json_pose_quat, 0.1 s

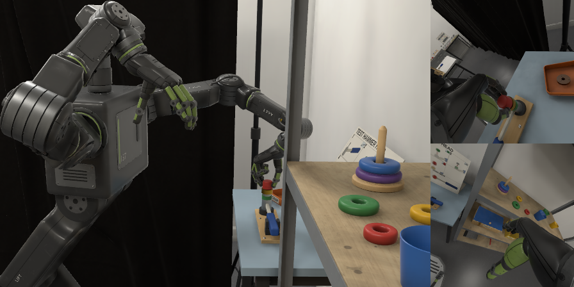R 270 -222 424, 0 0 -100, 100 -1 0, 96, tips 15 -12 123, 21 106 124, 4 106 125, -13 107 122, -28 104 102. L 427 334 116, 1 0 -100, 94 -35 1, 25, tips 15 -26 124, 23 -66 125, 6 -66 125, -10 -42 56, -22 -42 51. Base. Camera 591 -1173 636, -21 94 -25, 98 22 1
{"right": {"position": [0.270, -0.222, 0.424], "rotation": [0.002, -0.711, -0.703, -0.001], "gripper": 0.096, "thumb": [0.015, -0.012, 0.123], "index": [0.021, 0.106, 0.124], "middle": [0.004, 0.106, 0.125], "ring": [-0.013, 0.107, 0.122], "little": [-0.028, 0.104, 0.102]}, "left": {"position": [0.427, 0.334, 0.116], "rotation": [0.000, 0.821, 0.571, 0.004], "gripper": 0.025, "thumb": [0.015, -0.026, 0.124], "index": [0.023, -0.066, 0.125], "middle": [0.006, -0.066, 0.125], "ring": [-0.010, -0.042, 0.056], "little": [-0.022, -0.042, 0.051]}, "base": [0.000, 0.000, 0.000]}

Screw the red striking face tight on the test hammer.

{"right": {"position": [0.270, -0.221, 0.424], "rotation": [0.001, -0.711, -0.703, 0.000]}, "left": {"position": [0.426, 0.335, 0.116], "rotation": [0.001, 0.933, 0.359, 0.004], "gripper": 0.010, "thumb": [0.016, -0.039, 0.121], "index": [0.022, -0.060, 0.123], "middle": [0.006, -0.060, 0.122], "ring": [-0.010, -0.043, 0.055], "little": [-0.022, -0.041, 0.052]}}
